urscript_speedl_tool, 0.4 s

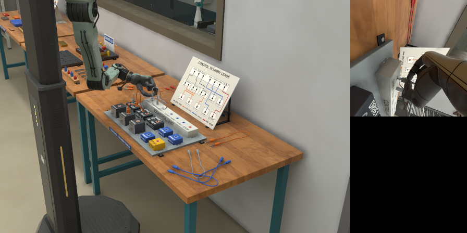R -119 991 2292, 53 44 -72, 81 -1 59, 0, tips 24 42 129, 25 66 131, 8 54 76, -14 52 67. Base. Camera 1078, 0 44 90, 100 -1 0

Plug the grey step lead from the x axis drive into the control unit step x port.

speedl(in_tool([0.018, 0.000, 0.009, 0.00, 0.00, 0.00]), a=5)
rq_move(255)
set_thumb([-0.001, 0.005, -0.003])
set_index([-0.001, -0.007, -0.003])
set_middle([0.000, 0.000, 0.000])
set_ring([0.000, 0.000, 0.000])
set_base([0.000, 0.000, 0.000])
